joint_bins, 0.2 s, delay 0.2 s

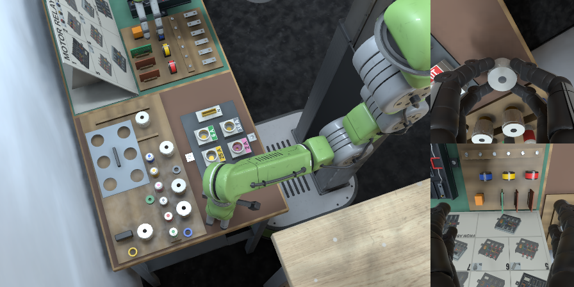R joints 22 -33 89 60 112 156 1, 415 -330 208, 0 0 -100, 0 100 0, 126, tips 18 -74 147, 18 74 147, -18 74 147, -18 -74 147. L joints 2 -20 29 96 131 133 4, 389 210 37, 0 0 -100, 57 82 0, 18, tips 19 17 146, 18 -17 146, -18 -19 146, -18 19 146. Torso joints 775. Base. Camera 513 488 1261, -13 -35 -93, -94 33 1

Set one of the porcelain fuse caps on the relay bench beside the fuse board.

128 127 128 128 128 128 128 255 128 128 128 128 128 128 128 128 128 128 128 128 128 128 128 128 128 128 128 65 127 132 129 128 124 128 128 124 128 128 131 128 128 128 128 128
